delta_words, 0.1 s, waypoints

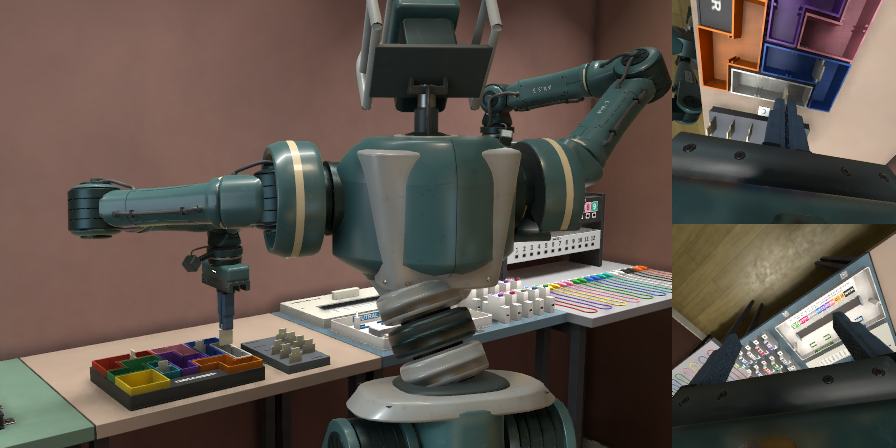R 335 200 1691, 0 100 0, -97 0 -24, 110. L -215 428 1543, 0 100 0, -60 0 80, 1. Base. Camera 516, 0 15 99, 100 0 0

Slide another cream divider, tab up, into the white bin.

R right 0 L left 1 down 3 tipaway 0 close 1 B500500500
